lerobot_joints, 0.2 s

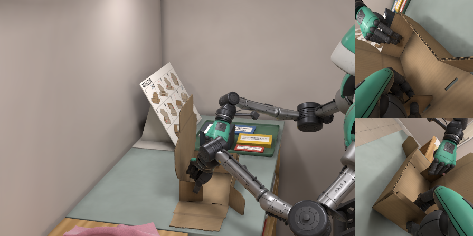R joints 57 36 -38 92 83 -79 -60, 556 -112 50, 17 7 -98, -3 100 7, 7, tips 15 39 122, 22 61 124, 5 62 124, -10 43 57, -22 42 51. L joints 46 33 -30 101 62 -72 -60, 579 110 36, 42 4 -91, -7 100 1, 0, tips 17 -36 106, 19 -50 108, 6 -45 62, -10 -43 56, -22 -42 51. Torso joints 177. Base. Camera 233 1502 736, 26 -91 -31, -96 -27 -1
{"right_j1.pos": 57.0, "right_j2.pos": 36.0, "right_j3.pos": -37.9, "right_j4.pos": 91.8, "right_j5.pos": 82.9, "right_j6.pos": -78.7, "right_j7.pos": -59.7, "right_grip.pos": 8, "right_thumb_x.pos": 15.3, "right_thumb_y.pos": 39.4, "right_thumb_z.pos": 122.0, "right_index_x.pos": 22.1, "right_index_y.pos": 61.5, "right_index_z.pos": 124.1, "right_middle_x.pos": 4.8, "right_middle_y.pos": 61.8, "right_middle_z.pos": 124.2, "right_ring_x.pos": -10.1, "right_ring_y.pos": 43.3, "right_ring_z.pos": 56.7, "right_little_x.pos": -21.6, "right_little_y.pos": 41.9, "right_little_z.pos": 51.2, "left_j1.pos": 45.7, "left_j2.pos": 32.5, "left_j3.pos": -29.7, "left_j4.pos": 100.8, "left_j5.pos": 62.0, "left_j6.pos": -72.3, "left_j7.pos": -59.9, "left_grip.pos": 0, "left_thumb_x.pos": 17.2, "left_thumb_y.pos": -36.4, "left_thumb_z.pos": 106.0, "left_index_x.pos": 19.3, "left_index_y.pos": -50.4, "left_index_z.pos": 107.7, "left_middle_x.pos": 6.4, "left_middle_y.pos": -44.7, "left_middle_z.pos": 62.5, "left_ring_x.pos": -10.3, "left_ring_y.pos": -42.7, "left_ring_z.pos": 56.0, "left_little_x.pos": -21.9, "left_little_y.pos": -41.7, "left_little_z.pos": 50.6, "t1.pos": 177.4, "forward.pos": 0.0, "left.pos": 0.0, "turn_left.pos": 0.0}

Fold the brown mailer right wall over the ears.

{"right_j1.pos": 57.4, "right_j2.pos": 35.5, "right_j3.pos": -38.3, "right_j4.pos": 91.9, "right_j5.pos": 82.4, "right_j6.pos": -78.8, "right_j7.pos": -58.9, "right_grip.pos": 0, "right_thumb_x.pos": 19.9, "right_thumb_y.pos": 69.3, "right_thumb_z.pos": 106.0, "right_index_x.pos": 20.6, "right_index_y.pos": 46.0, "right_index_z.pos": 117.8, "right_middle_x.pos": 5.1, "right_middle_y.pos": 47.3, "right_middle_z.pos": 117.0, "right_ring_x.pos": -10.3, "right_ring_y.pos": 43.2, "right_ring_z.pos": 56.5, "right_little_x.pos": -21.0, "right_little_y.pos": 41.5, "right_little_z.pos": 51.8, "left_j1.pos": 45.3, "left_j2.pos": 32.9, "left_j3.pos": -29.3, "left_j4.pos": 100.5, "left_j5.pos": 62.6, "left_j6.pos": -71.9, "left_j7.pos": -60.7, "left_grip.pos": 0, "left_thumb_x.pos": 20.8, "left_thumb_y.pos": -57.5, "left_thumb_z.pos": 92.0, "left_index_x.pos": 23.7, "left_index_y.pos": -32.4, "left_index_z.pos": 93.3, "left_middle_x.pos": 6.4, "left_middle_y.pos": -44.7, "left_middle_z.pos": 62.6, "left_ring_x.pos": -10.4, "left_ring_y.pos": -42.9, "left_ring_z.pos": 56.0, "left_little_x.pos": -21.5, "left_little_y.pos": -41.7, "left_little_z.pos": 50.5, "t1.pos": 177.3, "forward.pos": 1.2, "left.pos": -15.4, "turn_left.pos": 0.0}
